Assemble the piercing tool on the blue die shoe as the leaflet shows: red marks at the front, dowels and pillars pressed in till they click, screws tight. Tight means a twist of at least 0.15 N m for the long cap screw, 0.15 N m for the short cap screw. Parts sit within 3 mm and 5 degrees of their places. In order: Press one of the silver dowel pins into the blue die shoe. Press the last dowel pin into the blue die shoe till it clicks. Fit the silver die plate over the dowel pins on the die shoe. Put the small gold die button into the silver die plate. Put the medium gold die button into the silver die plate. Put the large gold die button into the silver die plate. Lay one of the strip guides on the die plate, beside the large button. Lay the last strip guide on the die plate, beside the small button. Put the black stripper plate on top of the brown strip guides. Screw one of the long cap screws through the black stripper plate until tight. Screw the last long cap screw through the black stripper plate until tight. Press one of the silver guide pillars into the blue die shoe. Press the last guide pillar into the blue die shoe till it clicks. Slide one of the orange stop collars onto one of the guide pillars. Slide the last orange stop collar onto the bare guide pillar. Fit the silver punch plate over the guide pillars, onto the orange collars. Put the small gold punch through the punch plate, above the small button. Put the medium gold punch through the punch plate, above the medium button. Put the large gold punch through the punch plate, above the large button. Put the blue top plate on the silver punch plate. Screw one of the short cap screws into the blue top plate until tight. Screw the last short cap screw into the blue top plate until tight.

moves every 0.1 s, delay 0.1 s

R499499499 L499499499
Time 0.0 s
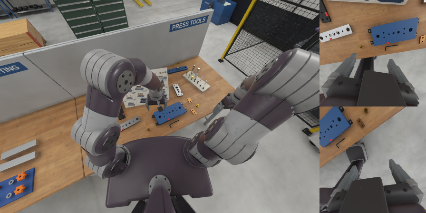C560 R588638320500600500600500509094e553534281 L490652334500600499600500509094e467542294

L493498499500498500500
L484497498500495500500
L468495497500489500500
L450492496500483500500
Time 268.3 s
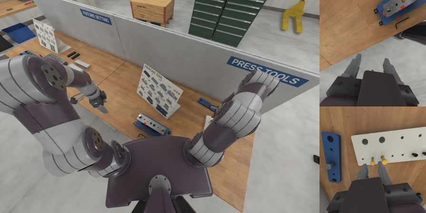C560 R600694331500600500473500404032e582572312 L413640329500600500537500407066e434536282

hold
hold
R499507499
R499514499
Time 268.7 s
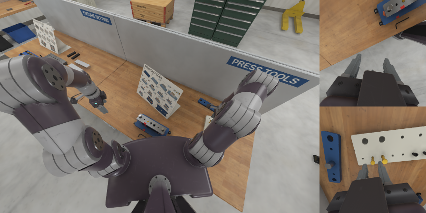C560 R599694332500600500473500404032e582572312 L413640329500600500537500407066e434536282

R499515499
R500512499
R500507499
hold
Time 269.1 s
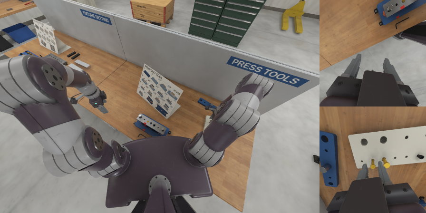C560 R599701331500600499473499404032e584577314 L413640329500600500537500407066e434536282

hold
R499499499501500499469
hold
R500499499500500500500
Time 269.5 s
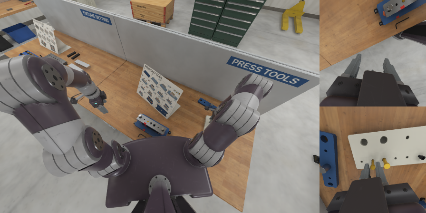C560 R599701331501600500473500404014e584577314 L413640329500600500537500407066e434536282

hold
hold
hold
R499493499
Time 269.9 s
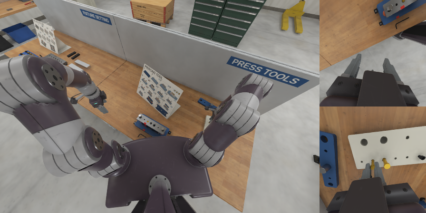C560 R599701331500600500473500404014e584577314 L413640329500600500537500407066e434536282

R499487498
R498484498
R496482498
R485478498
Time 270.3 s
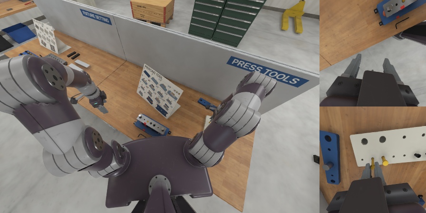C560 R599696331501600500473500404014e583574313 L413640329500600500537500407066e434536282

R472473497
R458467496500499500500
R450461495
R445459494500499501500
